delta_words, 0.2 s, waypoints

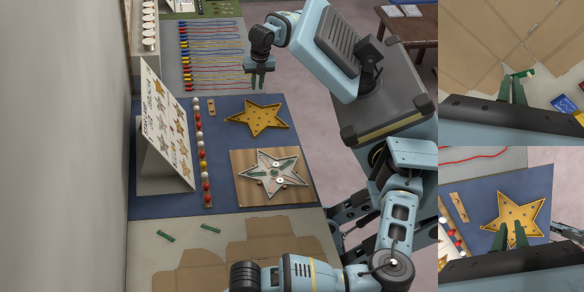R 160 1102 1567, -1 100 0, 99 1 17, 16. L 69 1144 604, 0 100 -1, 61 0 -79, 7. Base. Camera 1222, 1 67 74, 100 -1 0

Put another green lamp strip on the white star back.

R right 0 L right 16 down 1 away 52 tipaway 0 close 7 B500500500
